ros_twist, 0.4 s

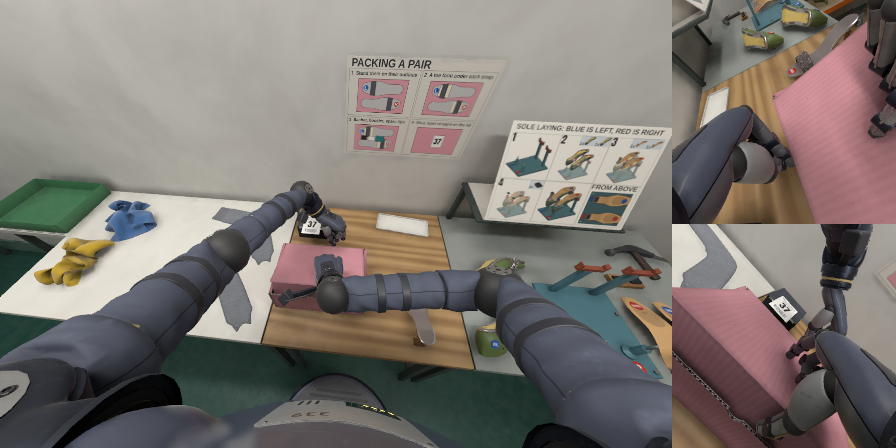R 426 74 147, 14 1 -99, 96 26 14, 59, tips 16 -4 124, 14 96 125, 6 43 70, -10 41 61, -21 39 55. L 571 60 110, -25 0 -97, -3 100 1, 0, tips 7 -48 122, 18 -42 122, 6 -43 74, -10 -40 66, -21 -39 60. Base. Head 6 50. Camera 125 7 768, 64 6 -77, 10 -100 0

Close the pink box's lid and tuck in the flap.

right_twist: {linear: {x: -0.021, y: -0.002, z: -0.007}, angular: {x: 0.00, y: 0.00, z: 0.00}}
right_gripper: {position: 0.042}
right_thumb: {thumb_x: 0.001, thumb_y: 0.000, thumb_z: 0.000}
right_index: {index_x: 0.000, index_y: 0.000, index_z: 0.000}
right_middle: {middle_x: 0.000, middle_y: 0.000, middle_z: 0.000}
right_ring: {ring_x: 0.000, ring_y: 0.000, ring_z: 0.000}
right_little: {little_x: -0.003, little_y: 0.003, little_z: 0.000}
left_twist: {linear: {x: 0.000, y: 0.000, z: 0.000}, angular: {x: 0.00, y: 0.00, z: 0.00}}
left_gripper: {position: 0.000}
left_thumb: {thumb_x: 0.000, thumb_y: 0.000, thumb_z: 0.000}
left_index: {index_x: 0.000, index_y: 0.000, index_z: 0.000}
left_middle: {middle_x: 0.000, middle_y: 0.000, middle_z: 0.000}
left_ring: {ring_x: 0.000, ring_y: 0.000, ring_z: 0.000}
left_little: {little_x: 0.000, little_y: 0.000, little_z: 0.000}
cmd_vel: {linear: {x: 0.000, y: 0.000}, angular: {z: 0.000}}
head: {pan: 0.00, tilt: 0.00}
